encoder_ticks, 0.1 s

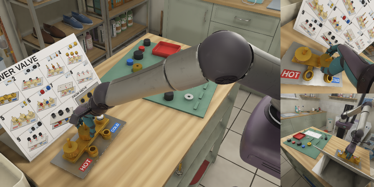R joints -57 61 -38 78 19 21 33, 617 319 915, -2 2 -100, 100 -8 -2, 47, tips 17 17 125, 25 80 125, 6 78 125, -10 41 57, -21 41 51. Torso joints 743. Base. Camera 116 682 1577, 45 -62 -64, -81 -59 0
1396,2741,1618,2941,2265,2284,2426,47,17,17,125,25,80,125,6,78,125,-10,41,57,-21,41,51,743,0,0,2048

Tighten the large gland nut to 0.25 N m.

1306,2894,1406,2778,2305,2603,2824,32,18,55,112,21,60,121,5,63,120,-10,42,56,-21,41,51,743,0,0,2048
